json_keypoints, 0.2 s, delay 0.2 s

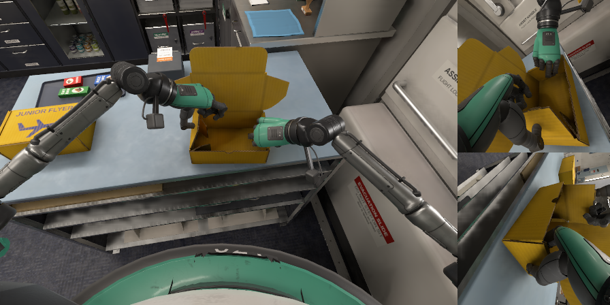R 465 -70 34, 59 1 -81, -7 100 -4, 4, tips 13 36 123, 23 55 124, 5 55 123, -10 43 54, -22 42 51. L 445 91 115, 9 -13 -99, -41 90 -15, 34, tips 11 -10 108, 16 -74 108, 6 -44 75, -10 -44 70, -22 -39 60. Base. Head 4 56. Camera 74 8 558, 54 4 -84, 7 -100 0
{"right": {"points": [394.6, -70.8, 131.2, 465.9, -81.6, 34.5, 464.2, -57.8, 33.5], "thumb": [13.3, 36.3, 122.7], "index": [22.8, 55.2, 123.8], "middle": [5.2, 55.1, 122.7], "ring": [-10.1, 43.4, 54.3], "little": [-22.3, 42.0, 50.9]}, "left": {"points": [434.3, 106.0, 233.6, 434.1, 115.2, 111.0, 456.1, 66.6, 119.2], "thumb": [11.1, -10.2, 108.3], "index": [16.4, -74.3, 107.7], "middle": [5.7, -44.0, 74.5], "ring": [-10.3, -44.1, 70.2], "little": [-21.7, -39.0, 59.6]}, "base": [0.0, 0.0, 0.000], "head": [0.067, 0.977]}

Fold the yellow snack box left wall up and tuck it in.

{"right": {"points": [394.9, -72.2, 112.1, 464.1, -80.4, 13.8, 462.4, -60.5, 13.0], "thumb": [18.1, 62.7, 110.8], "index": [21.4, 46.5, 120.3], "middle": [5.0, 47.0, 118.7], "ring": [-9.8, 43.1, 55.6], "little": [-21.9, 42.0, 51.0]}, "left": {"points": [440.6, 101.3, 212.0, 438.5, 107.2, 89.2, 461.4, 59.8, 98.2], "thumb": [17.9, -14.2, 115.4], "index": [15.4, -84.3, 116.7], "middle": [6.6, -43.3, 74.5], "ring": [-10.0, -40.8, 66.6], "little": [-20.7, -38.8, 59.9]}, "base": [0.3, -0.8, -0.002]}
